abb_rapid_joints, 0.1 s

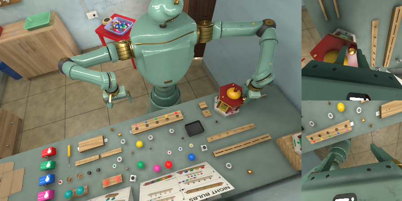R joints 132 76 -110 132 -113 117 -165, 337 -320 309, -1 0 -100, 0 -100 0, 110. L joints 116 75 -121 109 118 -91 131, 420 411 178, 0 -1 -100, 95 -31 0, 32. Torso joints 334. Base. Camera 803 -149 1042, -51 0 -86, 19 98 -11
T_ROB_R: MoveAbsJ [132.1,76.4,-109.7,132.0,-113.4,117.5,-164.6], vmax, fine, tool0;
T_ROB_R: g_MoveTo 110.0;
T_ROB_L: MoveAbsJ [116.0,75.2,-120.9,108.7,117.9,-91.1,131.1], vmax, fine, tool0;
T_ROB_L: g_MoveTo 32.4;
Set_torso [334.0];
Set_base [0.0,0.0,0.0];

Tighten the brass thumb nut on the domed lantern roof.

T_ROB_L: MoveAbsJ [115.9,75.1,-120.9,108.6,117.9,-91.0,131.0], vmax, fine, tool0;
T_ROB_L: g_MoveTo 0.4;
Set_base [-0.1,-0.2,0.0];
